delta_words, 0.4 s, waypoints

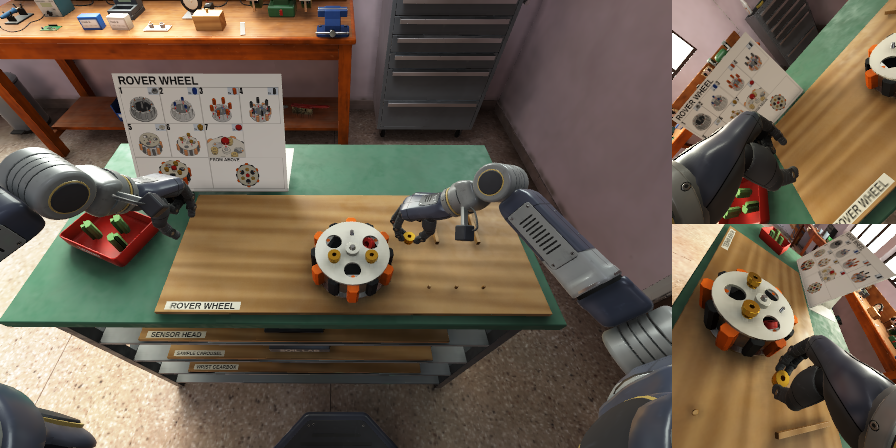R 170 578 412, -1 100 0, -90 -1 43, 18, tips 15 30 124, 24 62 125, 6 64 125, -10 43 56, -22 41 51. L -294 465 366, 0 100 0, -27 0 -96, 23, tips 15 -20 125, 15 -73 126, 7 -44 74, -10 -40 66, -21 -39 60. Base. Head 0 52. Camera 639, 0 79 61, 100 0 0

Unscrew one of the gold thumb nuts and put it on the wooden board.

R down 28 near 1 tipaway 0 close 14t500503499i500498499m500498499r500500500l500500500 L right 0 close 1t500500500i500500500m500501500r500500500l501500500 B500500500 E500500
